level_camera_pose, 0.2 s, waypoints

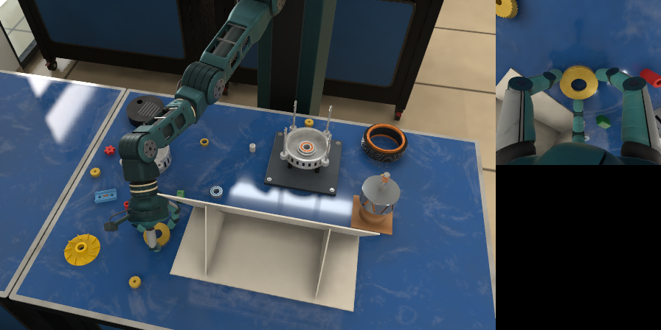R -233 965 568, 0 100 0, -13 0 99, 61, tips 0 -38 153, 34 20 153, -34 20 153. Base. Camera 981, -1 78 63, 100 1 0
R442741392500600500487500599061t500500500i500500500m500500500 B500500500

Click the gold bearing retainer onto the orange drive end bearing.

R442742392500600500486500599045t500508497i488493496m510494496
